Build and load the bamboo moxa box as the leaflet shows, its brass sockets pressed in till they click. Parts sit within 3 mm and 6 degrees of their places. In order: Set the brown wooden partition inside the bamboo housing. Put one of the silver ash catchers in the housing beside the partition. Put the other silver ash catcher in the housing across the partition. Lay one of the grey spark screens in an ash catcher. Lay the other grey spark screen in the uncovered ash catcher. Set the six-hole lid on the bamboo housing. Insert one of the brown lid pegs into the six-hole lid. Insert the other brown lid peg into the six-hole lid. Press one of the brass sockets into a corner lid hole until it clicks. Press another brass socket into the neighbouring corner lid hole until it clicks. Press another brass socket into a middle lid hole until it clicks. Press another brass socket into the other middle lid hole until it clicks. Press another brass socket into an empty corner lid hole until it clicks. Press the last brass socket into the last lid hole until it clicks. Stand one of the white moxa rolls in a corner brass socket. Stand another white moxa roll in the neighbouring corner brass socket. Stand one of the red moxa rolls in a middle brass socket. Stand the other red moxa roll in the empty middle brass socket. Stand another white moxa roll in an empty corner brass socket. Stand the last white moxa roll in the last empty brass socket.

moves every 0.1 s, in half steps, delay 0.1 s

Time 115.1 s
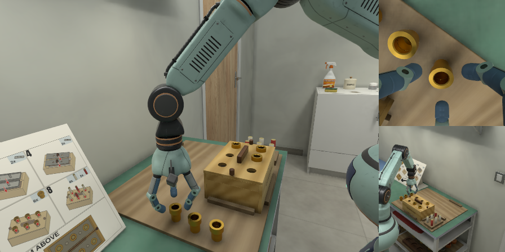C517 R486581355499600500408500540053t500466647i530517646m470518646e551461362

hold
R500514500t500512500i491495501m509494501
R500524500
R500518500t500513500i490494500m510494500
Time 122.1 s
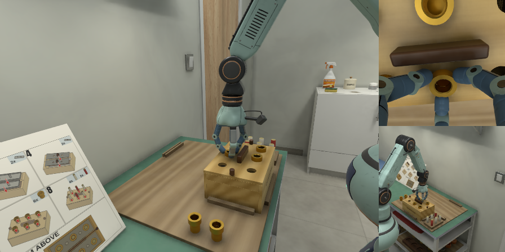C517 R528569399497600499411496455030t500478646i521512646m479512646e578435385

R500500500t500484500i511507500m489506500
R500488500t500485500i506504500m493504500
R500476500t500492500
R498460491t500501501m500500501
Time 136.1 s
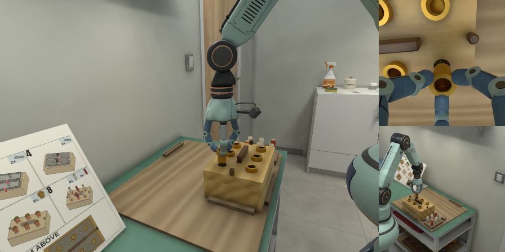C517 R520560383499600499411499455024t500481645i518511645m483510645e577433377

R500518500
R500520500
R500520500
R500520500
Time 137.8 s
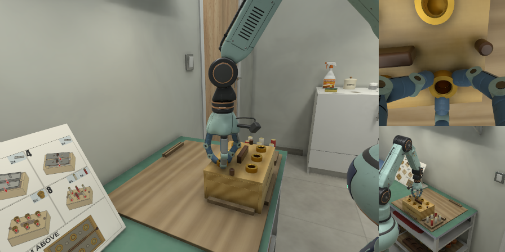C517 R520569383499600498411498455023t500482644i517511644m483510644e572438378

R500512500t500530482i463478470m538478469
R500500500t500528484i465479473m535479472
R500492500t500525486i469481477m533481476
R500492500t500523488i472483481m529483480
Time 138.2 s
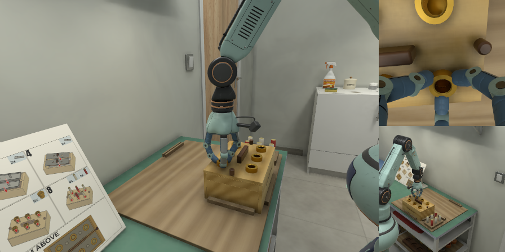C517 R520568383499600498411499455024t500481645i517511645m483510645e573437378

hold
R500496500
hold
Rt500518491i478487487m523487486
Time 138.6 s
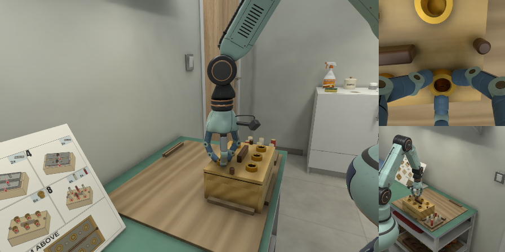C517 R520568383499600498411499455024t500480645i518511645m483509645e573437378

R500502500t500507497i492495496m509495496
R500504500t500499500i501500500m499500500
R500504500t500497500i502501500m498501500
Rt500495500i503502500m496502500
Rt500492500i506503500m493505500
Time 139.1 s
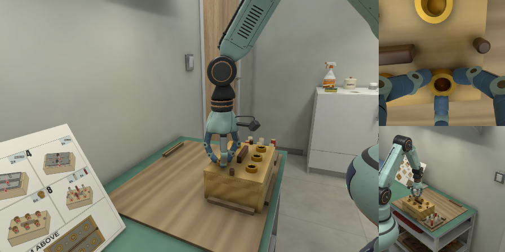C517 R520568383499600498411499455029t500477645i520512646m480511646e573437378

R500498500t500494501i506503501
R500488500i504502501m496503501
R501474502t500499501
R509458508500502500500
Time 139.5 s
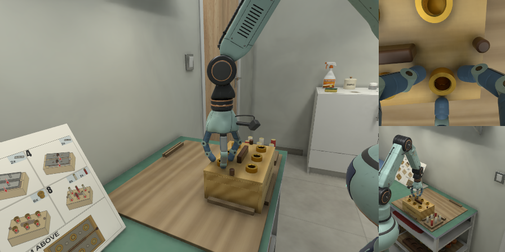C517 R520566383499600498411499455043t500470646i526515646m474515646e574436378

R518448519500504500500
R536456543500510500500
R553468565502516499500
R564484579502520499500
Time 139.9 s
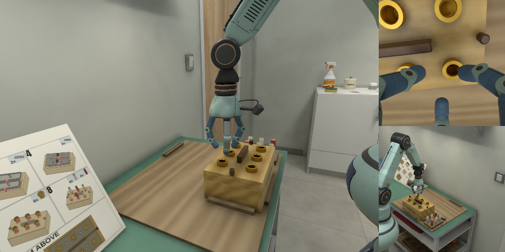C517 R526557390499600498408498460043t500470647i526515647m474515647e584429380

R565496581502520499500
R568500584502520499500
R569502583502522499500
R568506581502522499500
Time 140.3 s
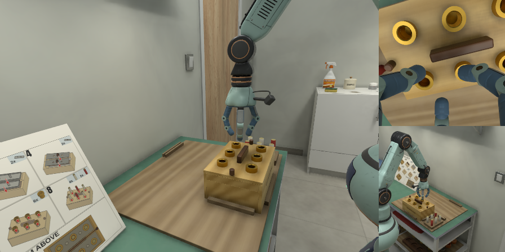C517 R541556408499600499403499475043t500470647i526515647m474515647e593426387

R565512581502520499500
R564526579502520499500
R561540572502518499500
R548554559502514499500
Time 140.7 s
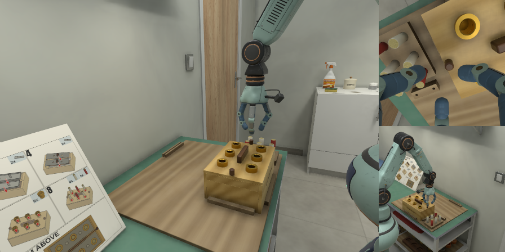C517 R556560425499600499400499490043t500470647i526515647m474515647e596428395

R532562541502510499500
R517554522
R506534508502502499500
R500516500
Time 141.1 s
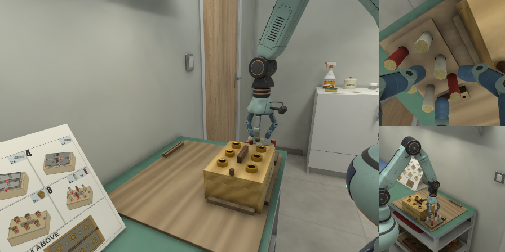C517 R562571433499600499400499497043t500470647i526515647m474515647e592433404

hold
hold
R500500500
R500504500t500506500i495497500m505497500
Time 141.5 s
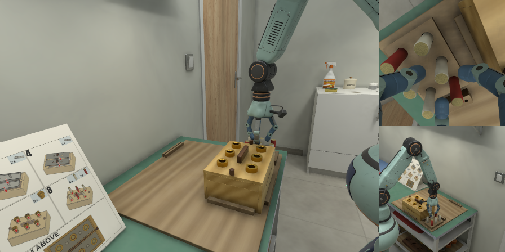C517 R562573433500600500400500497043t500470647i526515647m474515647e592434404

R500520500t500512500i490494500m511494500
R500534500t500512500i489494500m511494500
R500526500t500512500i489494500m511494500
Rt500503499i496498498m504497498
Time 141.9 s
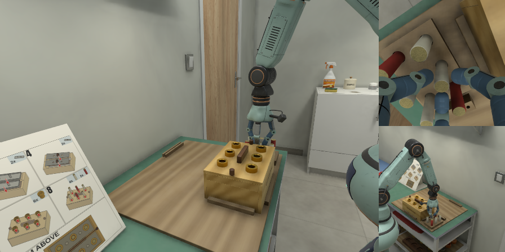C517 R562578433500600500400500497019t500483647i515509647m485509647e589437407

Rt500507497i492495496m508495496
Rt500503499i497498499m503498499
Rt500506498i494496498m507497498
Rt500508497i490494495m511494495
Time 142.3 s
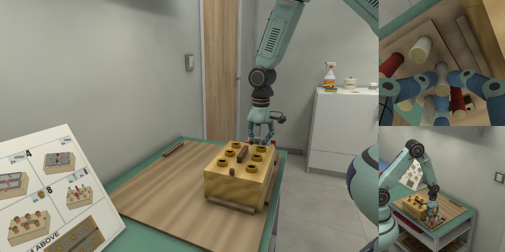C517 R562578433500600500400500497014t500486646i514508647m487508647e589437407

Rt500509496i488493494m512494494
Rm511494494
hold
Ri489494494
R500490500
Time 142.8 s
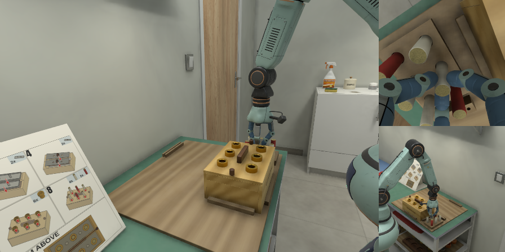C517 R562578433500600500400500497013t500486646i513507646m487507646e589437407

R500476500
R500452500
R499432498
R493416491
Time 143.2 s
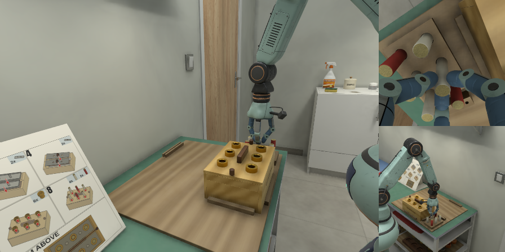C517 R562570433500600500400500497013t500486646i513507646m487507646e594431401

R484408479
R470418465
R458432449
R445448436
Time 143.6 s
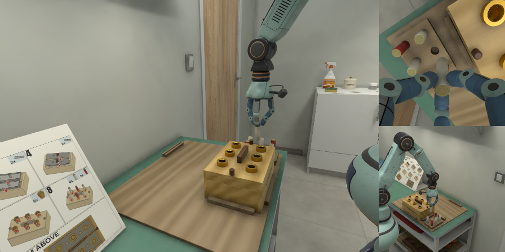C517 R557551427499600500400499497013t500486646i513507646m487507646e602423389

R439464428
R435480424
R437492422
R437498422
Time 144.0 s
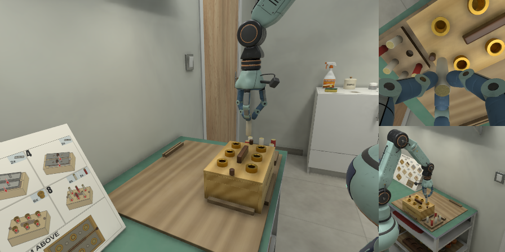C517 R543544411500600500400500497013t500486646i513507646m487507646e599422382

R435500424
R433502420
R436504421
R442510429
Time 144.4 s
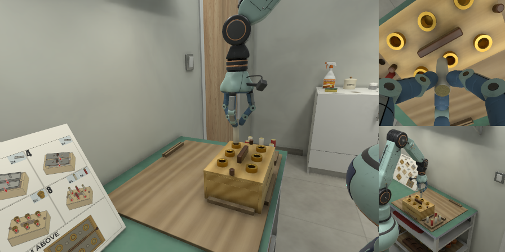C517 R529544394500600500400500497013t500486646i513507646m487507646e591425377

R453518443
R470522465
R486522485
R496514495
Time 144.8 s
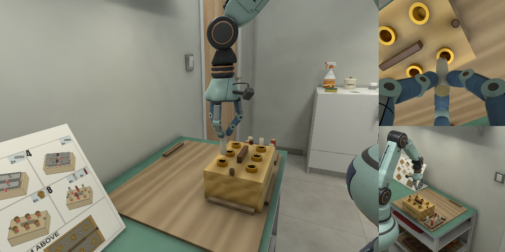C517 R520548383500600500400500497013t500486646i513507646m487507646e584428375

hold
hold
R503506500501500502500
R503512500502500503500
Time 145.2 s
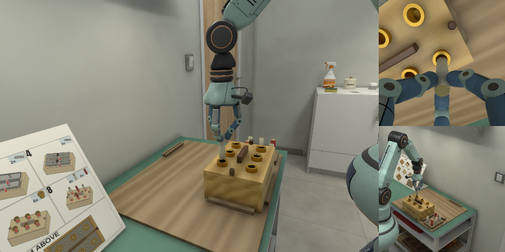C517 R520549383500600499400500497013t500486646i513507646m487507646e584428375

R503516500
R500518500501500502500
R500526500
R500534500
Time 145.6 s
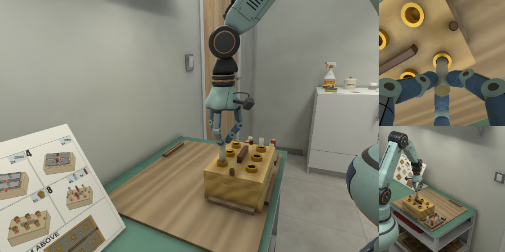C517 R520553383498600501400498497013t500486646i513507646m487507646e582430375

R500538500
R500534500
R500520500
R500506500
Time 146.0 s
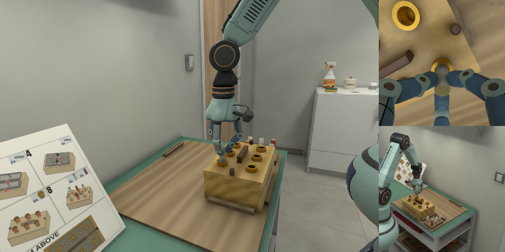C517 R520561383498600501400498497012t500486646i513507646m487507646e578433376

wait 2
Rt500506497i492496496m508495496
R500500500t500502499i497499499m503498499
Rt500499500i501500500m499501500
R500500500t500497500i503501500m497502500
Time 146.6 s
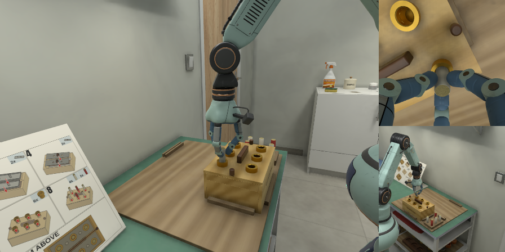C517 R520561383498600501400498497014t500485646i514508646m486508647e578433376

Rt500495500i504502500m496503500
R500498500t500489500i509505500m491505500
R500488500t500492500i507504500m493504500
R500476500i504503500
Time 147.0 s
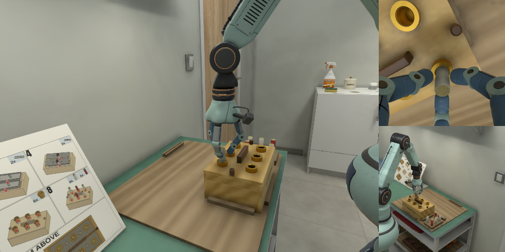C517 R520559383498600501400498497033t500475646i521512646m479512647e578432376

R501468502m499501500
R506466505
R520474520
R538490536
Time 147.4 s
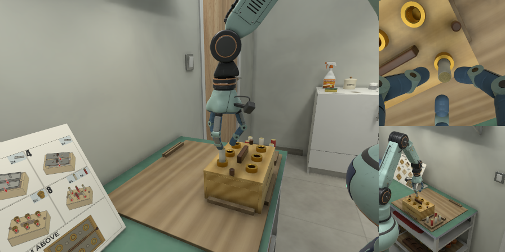C517 R522553385498600501400498497034t500475646i522512646m478513647e584429376

R556502550
R571510562499500498500
R576514568
R576514568
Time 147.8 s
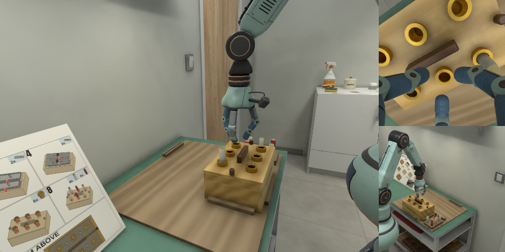C517 R537555398498600500400498497034t500475646i522512646m478513647e591426381

R576514565
R577514567
R577514569
R576516568500500497500
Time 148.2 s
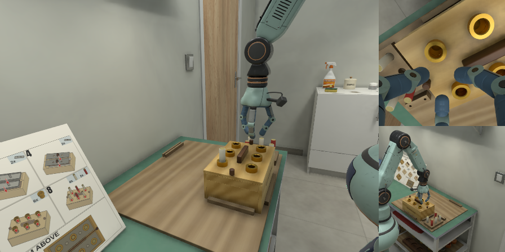C517 R554558412498600500400498497034t500475646i522512646m478513647e598424387

R573526565
R568536561
R558548551
R541552536
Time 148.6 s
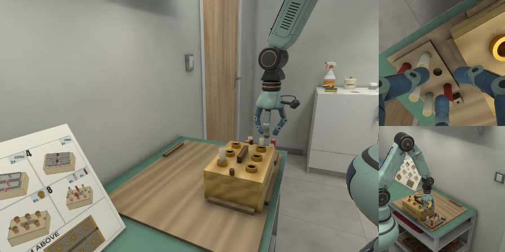C517 R569565425499600500400499497034t500475646i522512646m478513647e599427396

R522544518
R508532507
R501516502
hold
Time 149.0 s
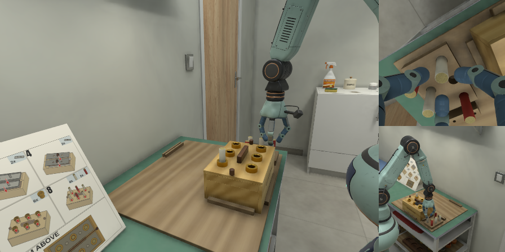C517 R572573428499600500400499497034t500475646i522512646m478513647e596431402

hold
R500520500t500505500i495497500m505497500
R500538500t500511500i490494500m510494500
R498528501t500512500i490494500m510494500
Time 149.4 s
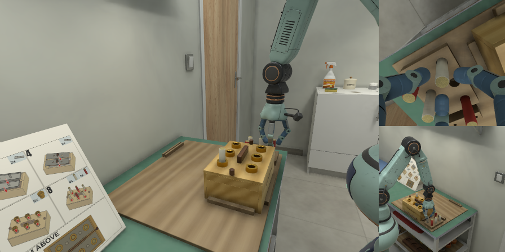C517 R572577428500600500400500497025t500480647i518510647m482511647e594433405

Rt500503499i496498498m504497498
Rt500501500i499500500m504498500
Rt500503499i496498498m504497498
Rt500507497i491495496m509495496
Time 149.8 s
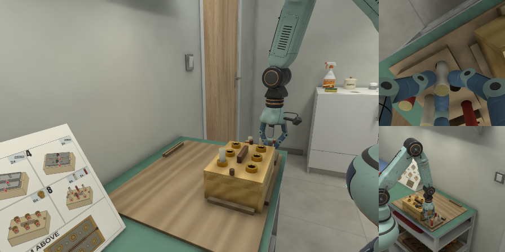C517 R572578428499600500400499497015t500484647i514508647m487508647e593434405

Rt500507497
hold
R502498499
R500488500
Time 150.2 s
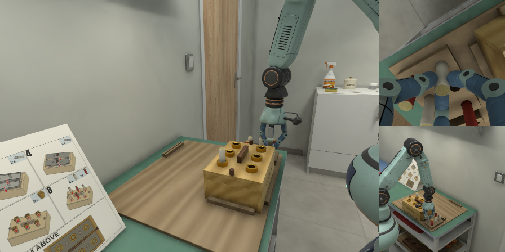C517 R572578428499600500400499497013t500486646i513508646m487507646e593434405

R500472500i491495496m508495496
R499446498
R497424492m509495495
R487412477t500507497i491495495m510495495
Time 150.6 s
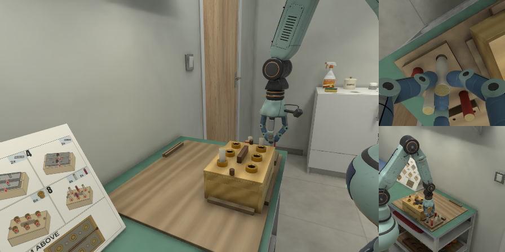C517 R572566427499600501400499497013t500486646i513507646m487507646e600427398

R476412463t500508496i489494494m511495494
R466424443
R456442428
R448460417497500500500m511494494
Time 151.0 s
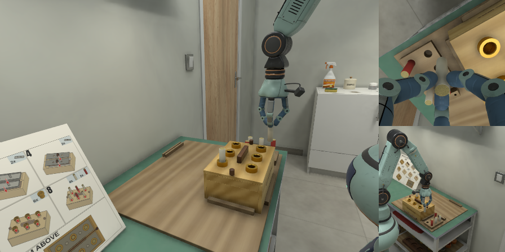C517 R565550415499600501400499497013t500486646i513507646m487507646e608419383

R446478411
R443492407
R443498407
R442502406
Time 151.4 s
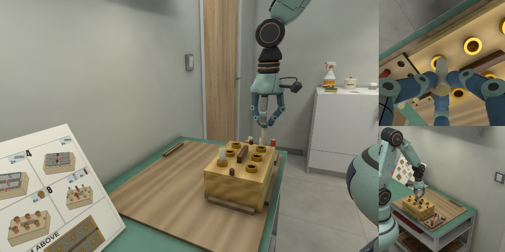C517 R552546395500600500400500497013t500486646i513507646m487507646e606419376

R443502407
R448504414
R454508424
R468514446
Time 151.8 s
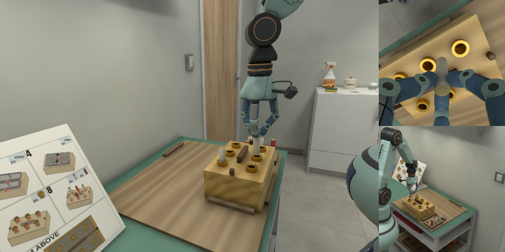C517 R541547377500600500400500497013t500486646i513507646m487507646e599420372

R482516471
R493510488
hold
hold
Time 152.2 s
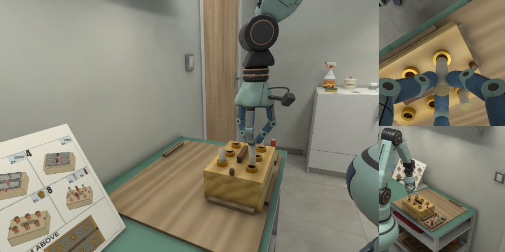C517 R539549373500600499400500497013t500486646i513507646m487507646e596421371

hold
R500506500501500502500
R500512500502500503500
R500516500502500503500
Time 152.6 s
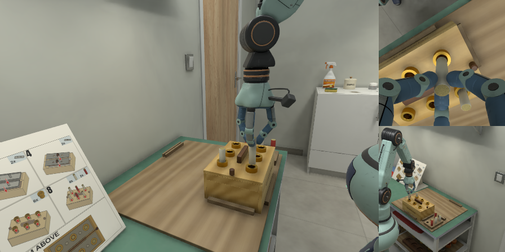C517 R539550373498600500400498497013t500486646i513507646m487507646e596422371

R500520500
R500528500
R500534500
R500536500
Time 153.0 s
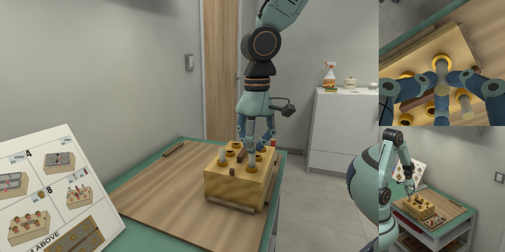C517 R539556373498600501400498497013t500486646i513507646m487507646e591424371

R500534500
R500522500
hold
Rm511495495
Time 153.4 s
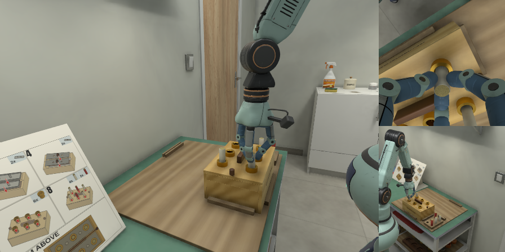C517 R538561373498600501400498497012t500486646i513507646m487507646e588426372

hold
Rt500506498i491496496m508496496
R500500500t500502500i497498499m503499499
Rt500499500i501500500m499500500
R500500500t500497500i503501500m497501500
Rt500495500i504502500m496502500
Rt500490500i508505500m491505500
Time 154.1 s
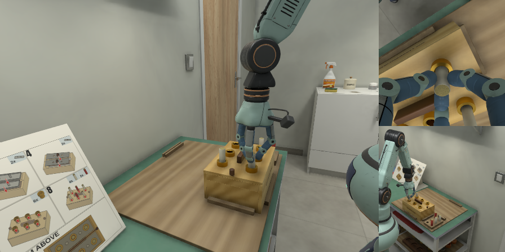C517 R538561373498600501400498497017t500483646i515508646m485508646e588426372

R500498500t500492500m493505500
R500488500
R500478500i502501500
R501468502
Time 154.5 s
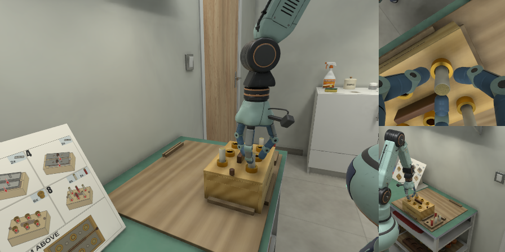C517 R538559373498600501400498497034t500475646i522513646m478513646e590425372

R501464507
R505474526
R510490548
R512504571
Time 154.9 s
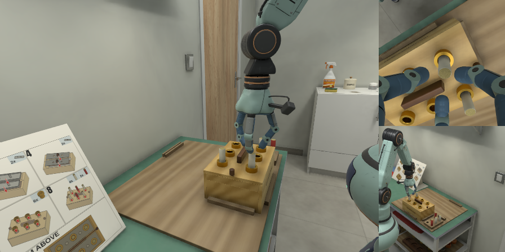C517 R539553377498600501400498497035t500475646i522513646m478513646e595422373

R516510589
R519512596500500497500
R519514596
R519514599
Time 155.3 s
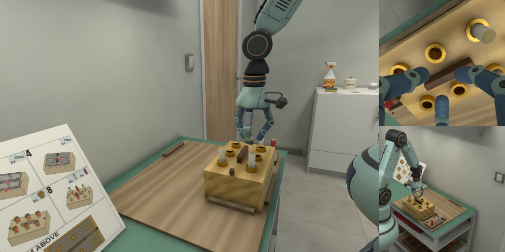C517 R543555396499600500400499497035t500475646i522513646m478513647e595424381

R519514599
R518516598
R519520596500500500500
R517528593
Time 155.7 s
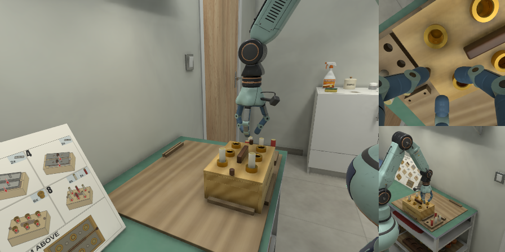C517 R548558418498600500400498497035t500475646i522513646m478513647e593428392

R516536589502500499500
R512546571
R509554551502500499500
R505544526
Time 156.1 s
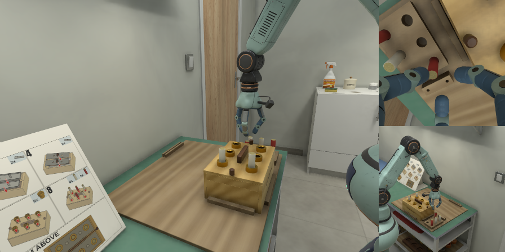C517 R552567436499600499400499497035t500475646i522513646m478513647e589435404

R502528509
R501514502
hold
hold
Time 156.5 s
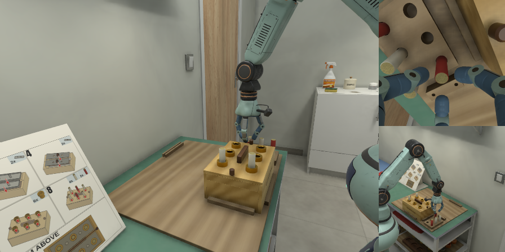C517 R552573438499600500400499497035t500475646i522513646m478513647e587438406

hold
R500520497t500511500i490494500m510494500
R500538497
R500528500t500511500i490494500m510494500
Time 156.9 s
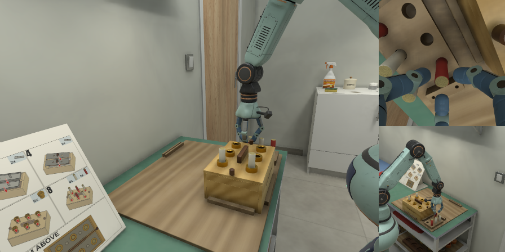C517 R552577438499600500400499497020t500483647i516509647m484510647e586440408

Rt500503499i495497498m505497498
R500500500t500505497i492496495m508495495
Rt500508495i489494493m511494493
Rt500508496
